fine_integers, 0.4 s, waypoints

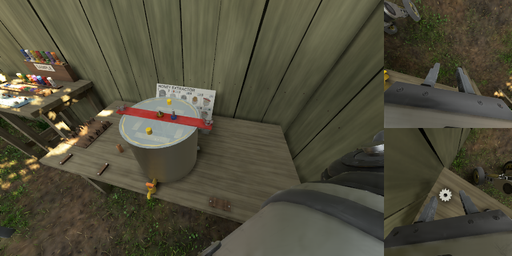R -2 -505 71, -26 -1 -97, -3 100 0, 54. L 425 422 198, -1 0 -100, 59 81 0, 40. Base. Head -28 44. Camera 112 -39 670, 64 -34 -69, -47 -88 0
-192,-50541,7063,414,-28822,40,5385,42479,42217,19821,-9653,-29842,13,4044,0,0,0,-4896,7671

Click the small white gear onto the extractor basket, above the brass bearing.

44,-51800,5463,477,-28799,35,5385,42489,42216,19868,-9521,-29871,2,3952,-4,-3,1,-4891,7671
